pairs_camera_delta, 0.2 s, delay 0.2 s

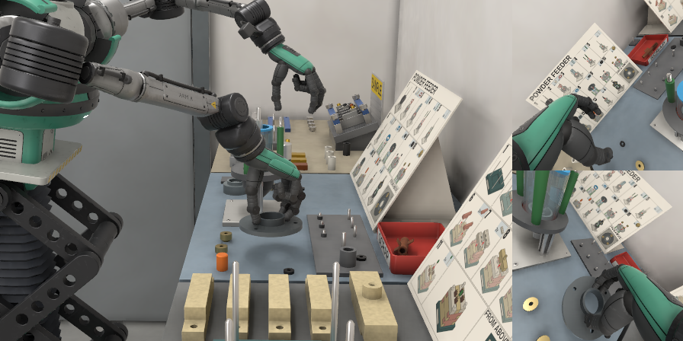R 29 77 1256, -1 96 27, 87 -12 48, 42, tips 15 15 124, 24 73 125, 6 72 125, -10 40 61, -21 40 56. L 87 -143 1572, 0 96 28, -95 -8 29, 62, tips 15 -8 124, 24 -85 126, 6 -85 126, -10 -40 66, -21 -39 59. Base. Camera 475, 1 -97 -26

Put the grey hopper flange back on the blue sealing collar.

R: position x=-1 y=-101 z=-5 rotation rx=-0.3 ry=-1.5 rz=-0.3 grip=-15 thumb thumb_x=+3 thumb_y=+30 thumb_z=-7 index index_x=-2 index_y=-15 index_z=-4 middle middle_x=+0 middle_y=-14 middle_z=-5 ring ring_x=+0 ring_y=+0 ring_z=-4 little little_x=+0 little_y=+1 little_z=-3 | L: position x=+11 y=+90 z=+46 rotation rx=-0.1 ry=-9.4 rz=-3.2 thumb thumb_x=+0 thumb_y=+0 thumb_z=+0 index index_x=+0 index_y=+0 index_z=+0 middle middle_x=+0 middle_y=-1 middle_z=+0 ring ring_x=+0 ring_y=+0 ring_z=-1 little little_x=+0 little_y=+0 little_z=+0 | base forward=+0 left=+0 turn_left=+0.0
